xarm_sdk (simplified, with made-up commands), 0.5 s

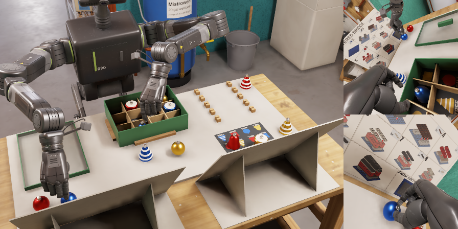R 746 -309 940, 5 -1 -100, 98 -17 5, 5, tips 15 32 124, 15 60 126, 6 44 74, -10 40 66, -21 39 60. L 544 24 981, 3 -4 -100, -73 69 -5, 19, tips 15 -23 125, 15 -70 126, 6 -44 70, -10 -40 62, -22 -39 56. Base. Camera 1575 -297 1852, -72 28 -63, 37 93 -1
right.set_servo_cartesian([746.5, -308.7, 940.0, 177.3, 0.0, 80.1])
right.set_gripper_position(43)
right.move_thumb(14.8, 32.1, 124.2)
right.move_index(15.5, 60.3, 125.5)
right.move_middle(6.1, 43.6, 74.1)
right.move_ring(-9.7, 40.4, 65.8)
right.move_little(-21.2, 39.2, 59.7)
left.set_servo_cartesian([543.7, 23.6, 981.3, -177.3, -0.3, -133.3])
left.set_gripper_position(165)
left.move_thumb(15.2, -23.2, 124.6)
left.move_index(15.0, -70.1, 125.5)
left.move_middle(6.3, -43.5, 69.9)
left.move_ring(-9.6, -40.1, 62.0)
left.move_little(-21.7, -39.5, 55.7)
base.move(0.0, 0.0, 0.0)

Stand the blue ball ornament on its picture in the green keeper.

right.set_servo_cartesian([746.1, -307.3, 952.8, 177.4, 0.1, 80.4])
right.set_gripper_position(0)
right.move_thumb(15.6, 38.8, 123.1)
right.move_index(16.8, 51.8, 123.6)
right.move_middle(6.0, 43.7, 72.7)
right.move_ring(-9.7, 40.4, 64.4)
right.move_little(-20.6, 39.4, 59.1)
left.set_servo_cartesian([609.1, 125.5, 988.5, -177.4, -0.2, -124.2])
left.set_gripper_position(153)
left.move_thumb(14.7, -24.3, 124.6)
left.move_index(14.6, -69.8, 125.1)
left.move_middle(6.6, -43.9, 73.6)
left.move_ring(-9.6, -40.1, 65.6)
left.move_little(-21.7, -39.5, 58.5)
